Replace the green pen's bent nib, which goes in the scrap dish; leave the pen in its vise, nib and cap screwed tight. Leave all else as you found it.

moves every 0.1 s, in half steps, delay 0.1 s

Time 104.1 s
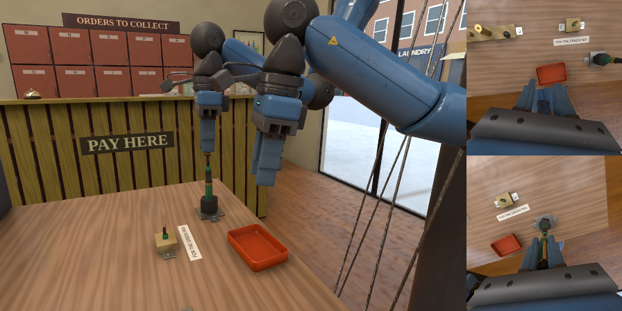C515 R487537396494600498478501597018e558507429 L513538348485599501490497599036e593515339

hold
hold
hold
R492498503500508500500
R485498508498516500500
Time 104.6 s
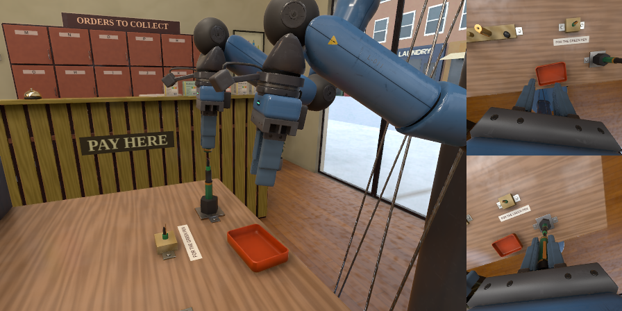C515 R486536396494600497480501598018e557507429 L513538348485599501490497599036e593515339

R475498513498522498500
R464498518500526498500
R450498524500528498500
R443498529500530498500 L498500502
R437498532500534498500 L492500515500504498500
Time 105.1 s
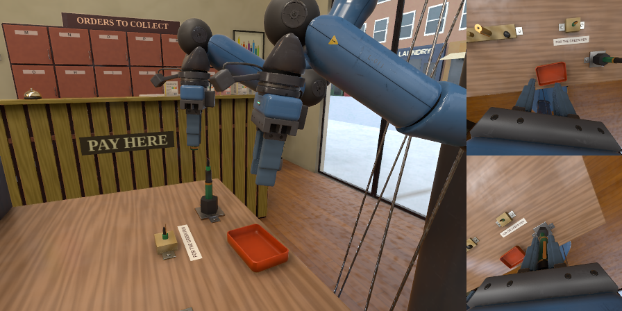C515 R475536402495600498505502600018e549503429 L513538348485599501490497599036e593515339

R436496534500534498500 L483498530500510498500
R434496534500534498500 L470498554500514498500
R434496534500534498500 L460500573500518496500
R435498532500534498500 L456498584500522496500
R439498531500532498500 L452498588499522494500
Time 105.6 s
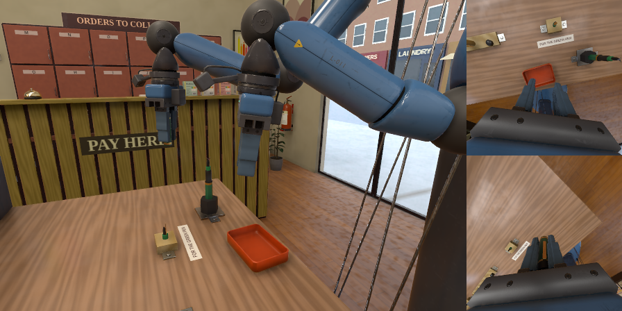C515 R457535411498600499537502593018e534493431 L504538364488599503504498600036e581513343

R447496526502530500500 L452498588499520492500
R454496524502528500500 L454498588499518492500
R464496518500524498500 L454498588499516492500
R472496515500522498500 L454500584497514494500
R479498511500520500500 L460506573497512494500
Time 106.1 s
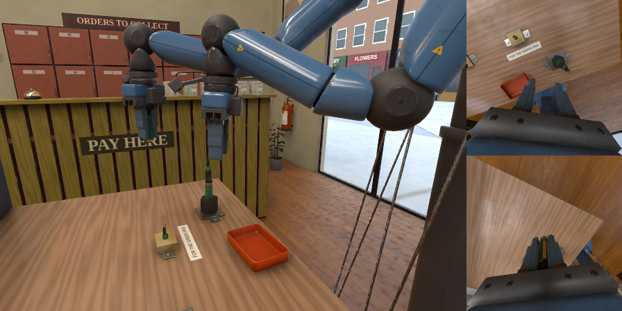C515 R445535417500600500560500580018e524483432 L491538388496600501521499598036e562505356

R487498508500516500500 L469514558500510496500
R494498503500508500500 L484522532500504496500
L497524508
L502516498500500500500
hold
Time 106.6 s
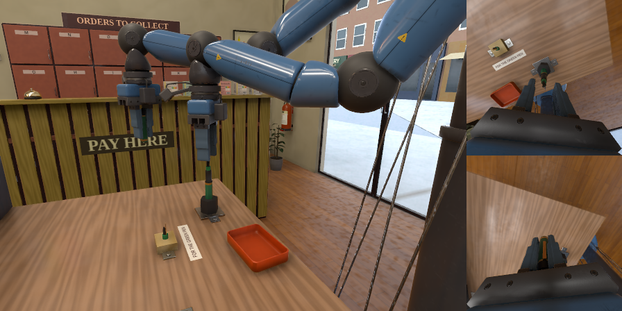C515 R443535418500600500565500576018e522481433 L487544396500600500525500597036e557501360

hold
hold
hold
hold
L500508500500500500492
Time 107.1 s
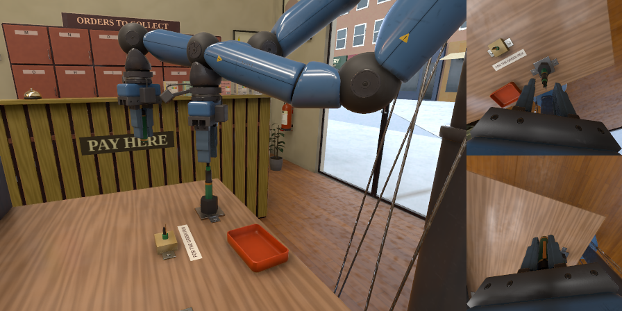C515 R443535418500600500565500576018e522481433 L487544396500600500525500597036e557501360

L500520502
L500522502
L502520500
L500514500
L500510502
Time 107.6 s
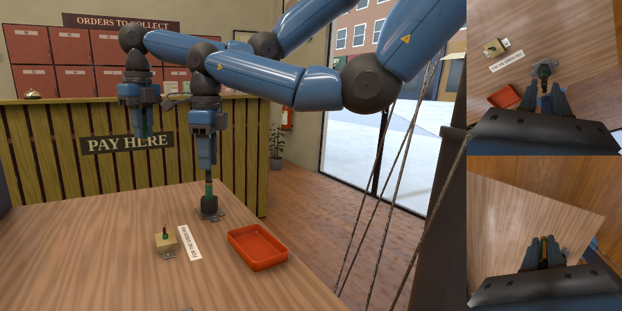C515 R443535418500600500565500576018e522481433 L487549396500600500525500597028e557502360

hold
hold
L500500500500500500472
hold
hold
hold
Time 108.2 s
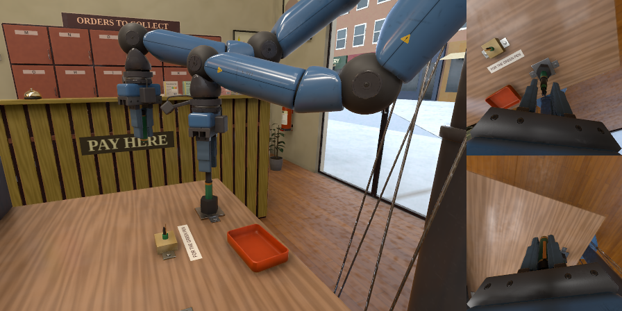C515 R443535418500600500565500576018e522481433 L487550396500600500525500597016e557502360

hold
hold
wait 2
L500498500500454500500
L500498500500408500500
L500498500500392500500
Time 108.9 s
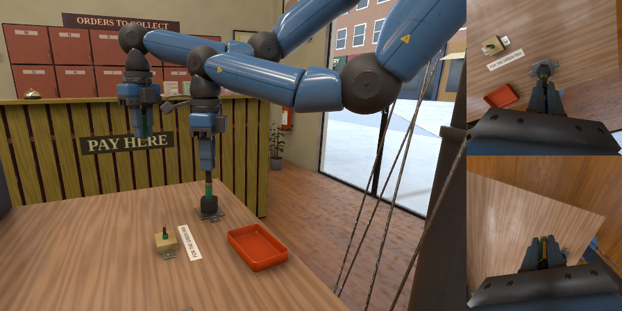C515 R443535418500600500565500576018e522481433 L487550396500600500501500600010e557502360

L500498500500390500500
L502498500500390500500
L502498500500390500500
L502498502500390498500
L502498502500390498500
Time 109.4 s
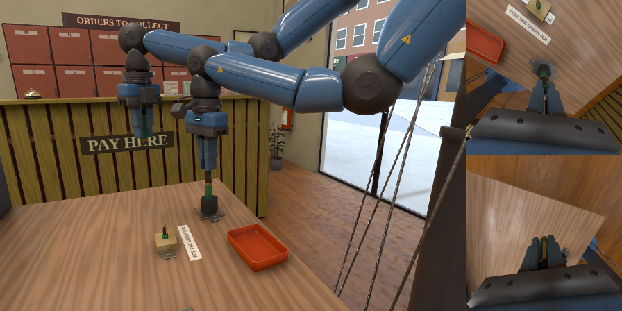C515 R443535418500600500565500576018e522481433 L487550396500600500414500552010e557502360

L500498502500390500500
L500498500500390500500
L500498502500390500500
L500498502502390500500
L500500502502390500500
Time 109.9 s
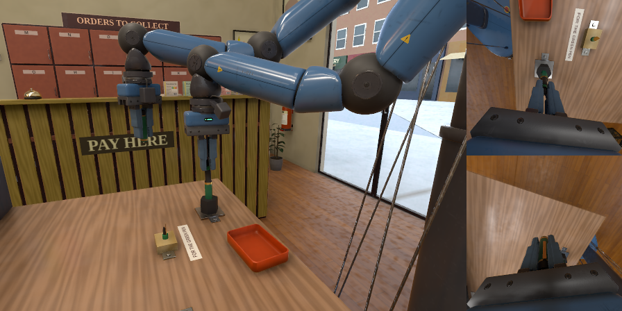C515 R443535418500600500565500576018e522481433 L487549396500600499412500452010e557502360

L500500500502390500500
L500500500502390500500
L500498502502390500500
L500498502500390500500
L500498502500390500500
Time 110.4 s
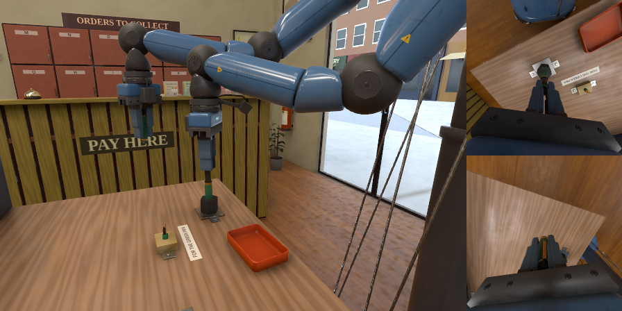C515 R443535418500600500565500576018e522481433 L487549396500600500497500400010e557502360

L500498502500390500500
L500498500502390502500
L500498500500390502500
L500500500500390502500
L500500500500390502500
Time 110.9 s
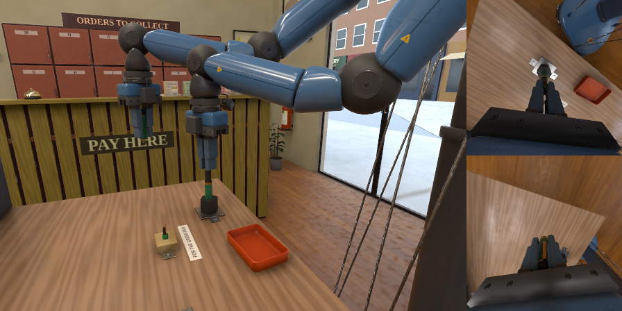C515 R443535418500600500565500576018e522481433 L487549396501600500585499447010e557502360

L500500500500390500500
L498500500500390500500
L498498500500390502500
L500498500500390502500
L500498500500398500518
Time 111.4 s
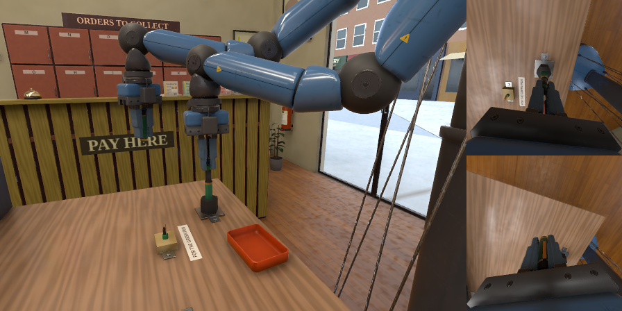C515 R443535418500600500565500576018e522481433 L487549396500600500588500547010e557502360

L500500500500436500500
hold
hold
hold
hold
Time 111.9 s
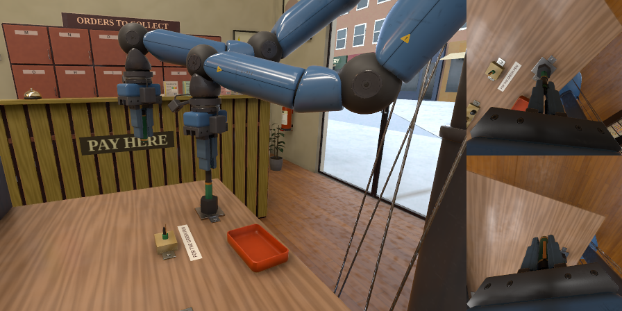C515 R443535418500600500565500576018e522481433 L487549396501600501564499577010e557502360

hold
hold
hold
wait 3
L502498500500498500500
hold
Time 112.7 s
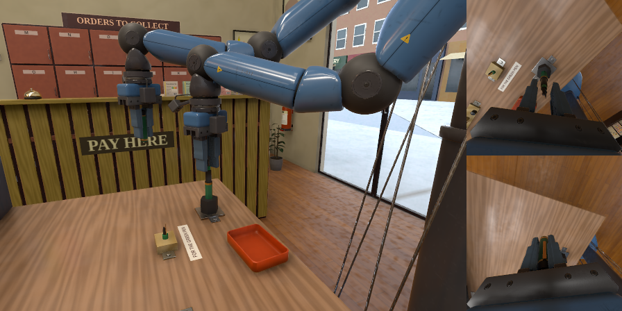C515 R443535418500600500565500576018e522481433 L487549396500600500564500577028e557502360

hold
hold
L500498502500548500500
L500498502500594500500
L500500500500608500500
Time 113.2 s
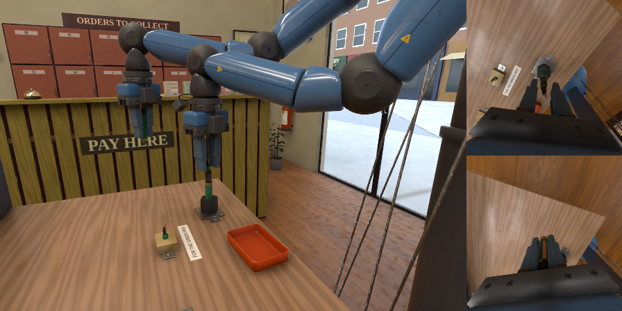C515 R443535418500600500565500576018e522481433 L487549396500600500586499551028e557502360

L500500500500608500500
L500500500500610502500
L502500500500610502500
L502500500500610500500
L500498500500610500500
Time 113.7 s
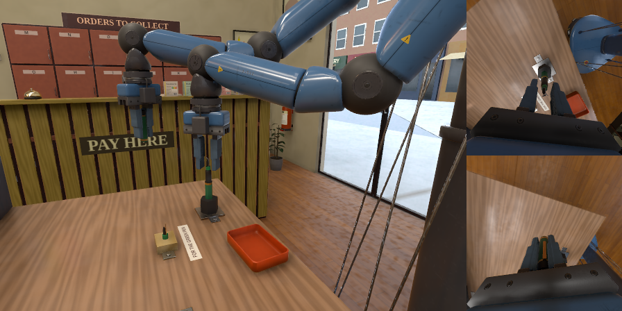C515 R443535418500600500565500576018e522481433 L487549396500600500587500452028e557502360

L500498500500610500500
L500500500500610500500
L500500500500610500500
L500500500500610500500
L502500500500610500500
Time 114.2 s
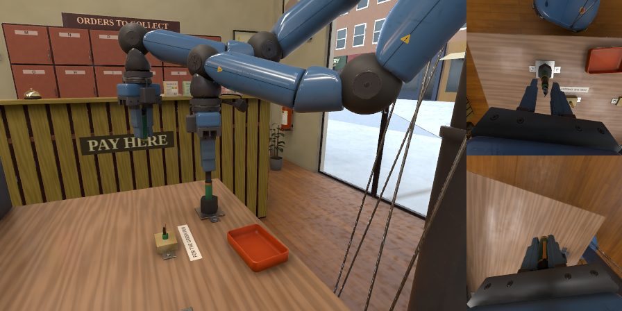C515 R443535418500600500565500576018e522481433 L487549396500600500502500400028e557502360

L502500500500610500500
L500498500500610500500
L500498500500610500500
L500500500500610500500
L502500500500610500500
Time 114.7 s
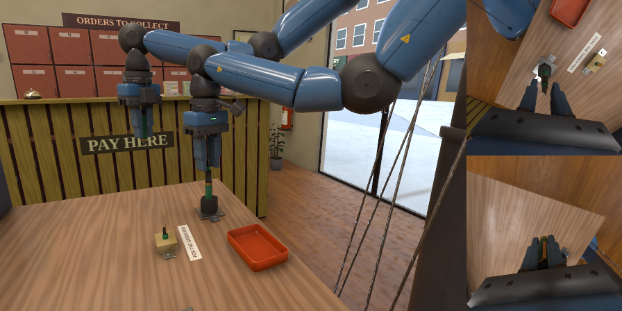C515 R443535418500600500565500576018e522481433 L487549396500600500414500448028e557502360

L500500500500610502500
L500500500500610502500
L502500500500610500500
L502498500500608500500
L500498500500610500500
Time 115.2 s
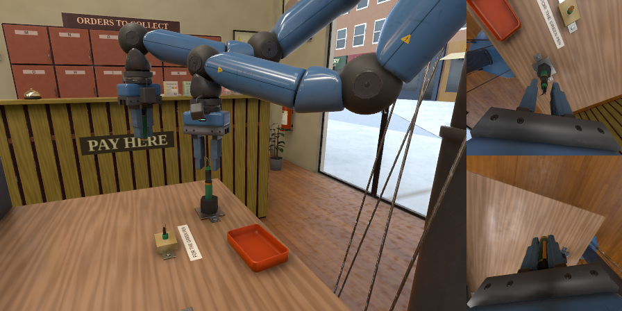C515 R443535418500600500565500576018e522481433 L487549396500600500412500547028e557502360

L500500500500610500500
L500500500500610500500
L500500500500610502500
L500500500500608502500
L502500500500598500472
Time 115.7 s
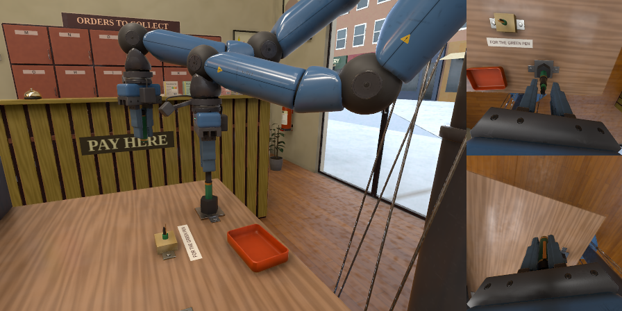C515 R443535418500600500565500576018e522481433 L487550396500600500497500600028e557502360

L502498500500562500500
L500498500500524500500
L500500500500506500500
hold
hold
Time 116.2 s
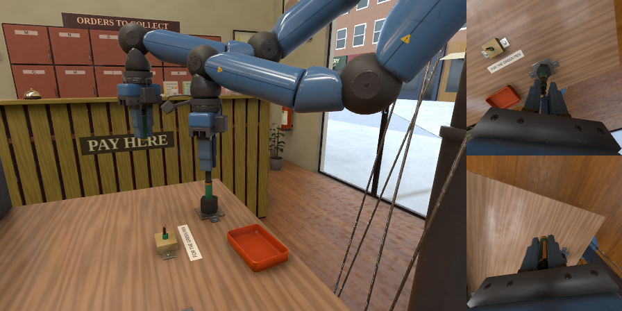C515 R443535418500600500565500576018e522481433 L487550396500600500525500597011e557502360

hold
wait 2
L500500500500454500500
L500498500500408500500
L500498500500392500500
L500498500500390500500
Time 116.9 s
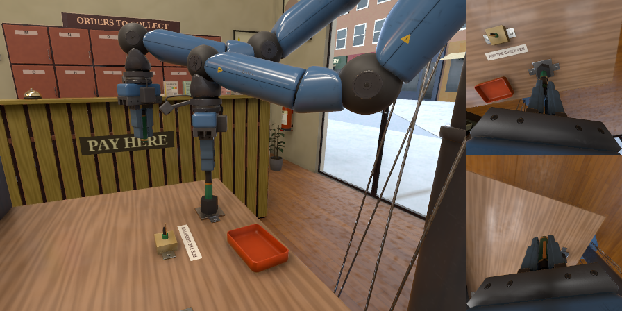C515 R443535418500600500565500576018e522481433 L487550396500600500481500598010e557502360

L502500500500390500500
L502498500500390500500
L502498502500390500500
L500500502500390500500
L500500502500390500500
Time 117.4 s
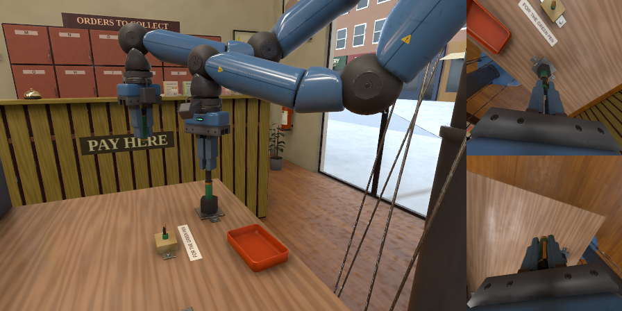C515 R443535418500600500565500576018e522481433 L487549396500600500406500533010e557502360

L500500502502390500500
L500498502502390500500
L500498500502390500500
L500498500500390500500
L500498502500390500500
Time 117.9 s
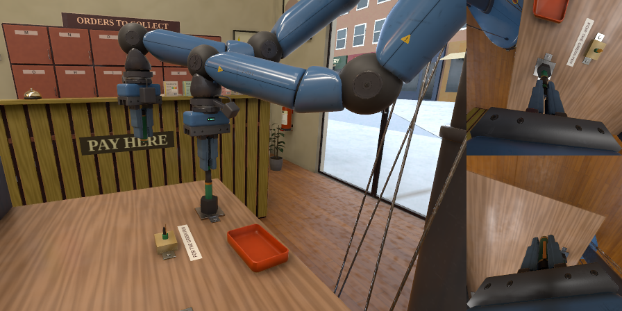C515 R443535418500600500565500576018e522481433 L487549396500600500424500435010e557502360

L500498502500390500500
L502498500502390500500
L500498500502390502500
L500500500500390502500
L500500502500390500500
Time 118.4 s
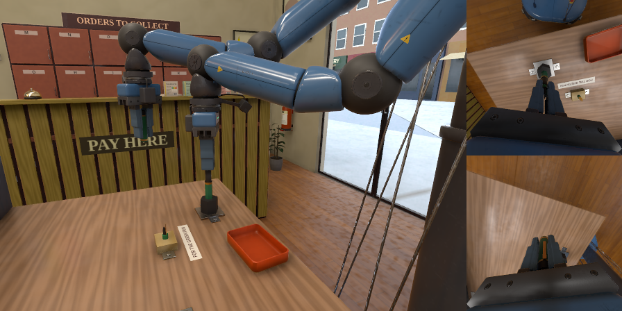C515 R443535418500600500565500576018e522481433 L487549396500600500518500402010e557502360

L500500502502390500500
L500498502502390500500
L500498500500390500500
L500498500500390502500
L500498500500390502500
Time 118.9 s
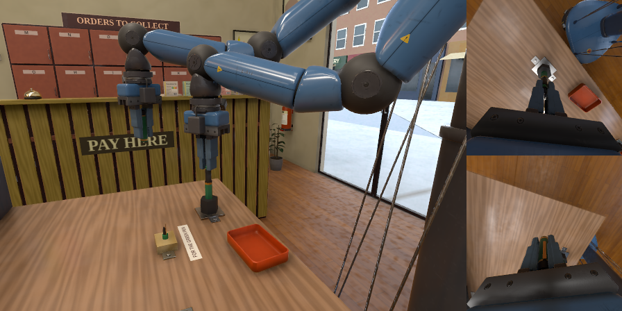C515 R443535418500600500565500576018e522481433 L487549396500600500594499467010e557502360

L500498500500390500500
L500498500500390500500
L500498502500390502500
L500500502500398502518
L500500502500436500500
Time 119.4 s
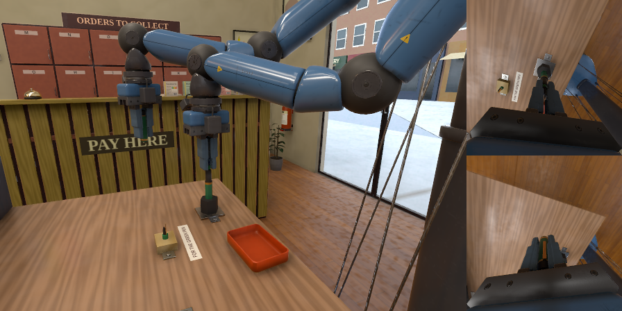C515 R443535418500600500565500576018e522481433 L487549396500600500577500564010e557502360

hold
hold
hold
hold
L502498498
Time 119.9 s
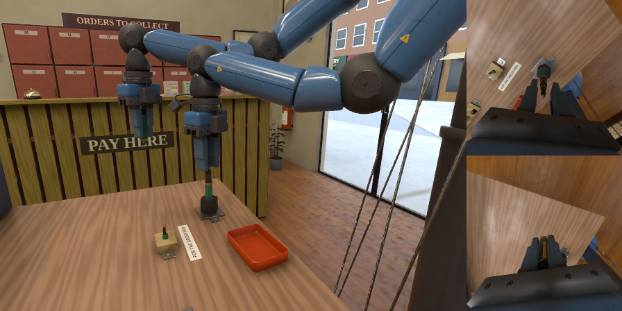C515 R443535418500600500565500576018e522481433 L487549397500600500564500577028e557502360

hold
hold
hold
hold
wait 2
L500500500500546500500
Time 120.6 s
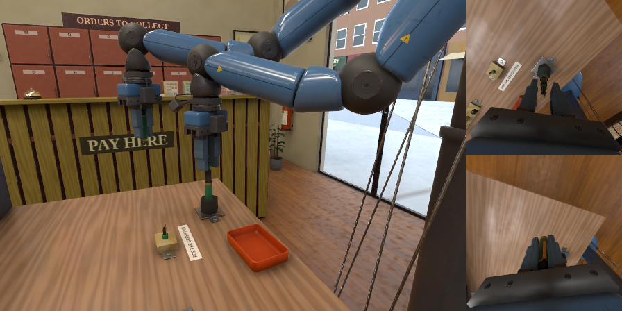C515 R443535418500600500565500576018e522481433 L487549396500600500564500577028e557502360

L500500500500592500500
L500500500500608500500
L500500500500610500500
L502500500500610500500
L502498500500610500500
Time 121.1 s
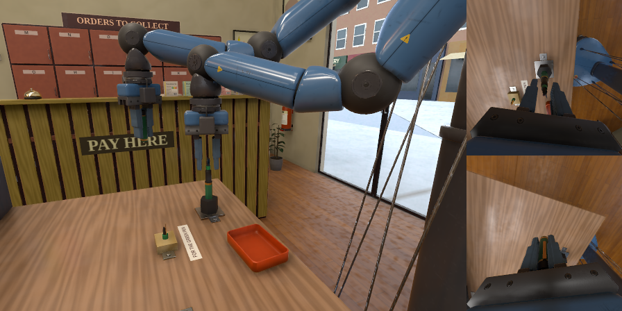C515 R443535418500600500565500576018e522481433 L487549396500600500600500491028e557502360

L500498500500610500500
L500500500500610500500
L500500500500610500500
L502500500500610500500
L500500500500610500500
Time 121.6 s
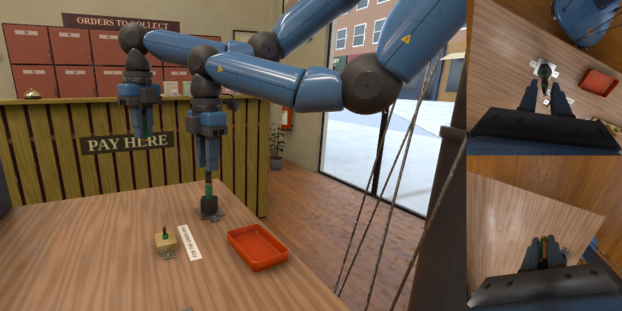C515 R443535418500600500565500576018e522481433 L487549396500600500542500409028e558502360

L500500500500610500500
L500498500500610500500
L502500500500610500500
L502500500500610500500
L500500500498608500500
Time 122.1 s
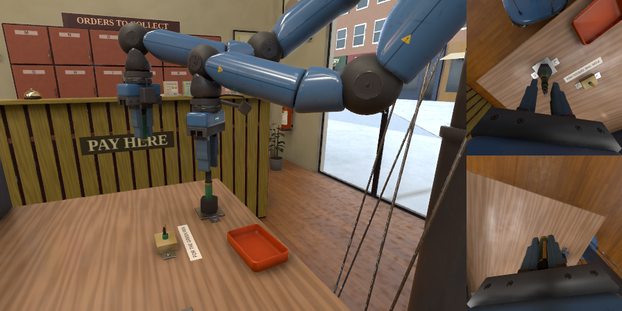C515 R443535418500600500565500576018e522481433 L487549396500600500443500418028e558502360

L500498500498610500500
L500498500500610500500
L500500500500610500500
L500500500500610500500
L502500500500610500500
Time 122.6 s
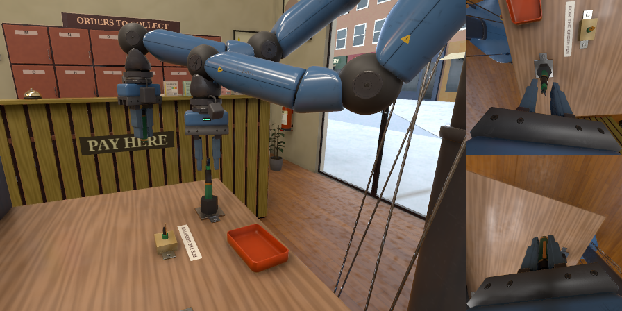C515 R443535418500600500565500576018e522481433 L487549396500600500400500508028e557502360

L502500500500610500500
L500500500500610500500
L500498500500610500500
L500498500500610500500
L500500500500610500500
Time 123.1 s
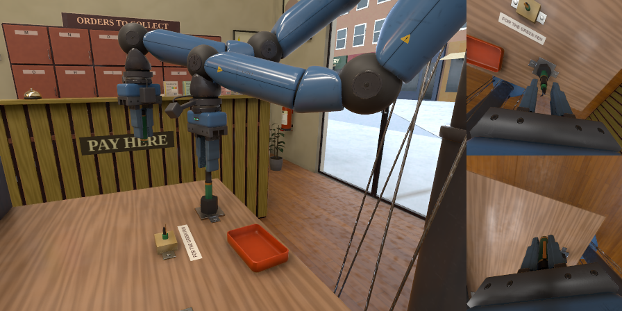C515 R443535418500600500565500576018e522481433 L487549396500600500457500590028e557502360

L500500500500608500500
L502500500500598500472
L502498500500562500500
L500498500500524500500
hold
